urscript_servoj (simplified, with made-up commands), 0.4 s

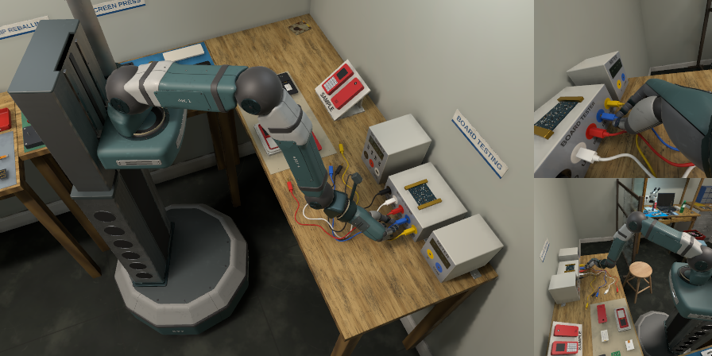R joints 20 67 93 -42 72, 721 -197 842, 77 33 -54, 36 -93 -7, 0, tips 15 38 124, 16 54 126, 6 44 66. Torso joints 692. Base. Camera 395 -763 1908, -1 56 -83, 100 -1 -2
servoj([0.3418, 1.1748, 1.6262, -0.7410, 1.2571])
rq_move(255)
set_thumb([0.015, 0.038, 0.124])
set_index([0.016, 0.054, 0.126])
set_middle([0.006, 0.044, 0.066])
set_torso([0.692])
set_base([0.000, 0.000, 0.0000])

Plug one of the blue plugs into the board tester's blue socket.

servoj([0.3337, 1.1821, 1.5975, -0.7210, 1.2580])
set_thumb([0.016, 0.052, 0.121])
set_index([0.019, 0.040, 0.121])
set_middle([0.006, 0.045, 0.064])
